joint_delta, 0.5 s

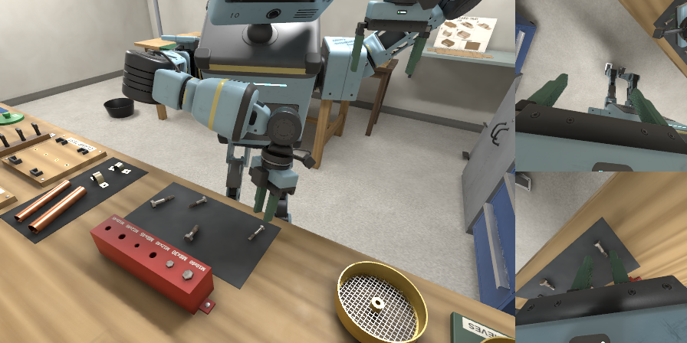R joints 133 -1 -104 86 -91 85 -42, 506 46 61, 23 -16 -96, 77 63 8, 29. L joints 27 129 43 116 -38 99 -132, 323 287 352, 0 0 -100, 0 -100 0, 110. Torso joints 356. Base. Camera 968 60 504, -81 -5 -58, -8 100 2

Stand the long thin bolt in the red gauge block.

R473513514501516481331500 B500500500
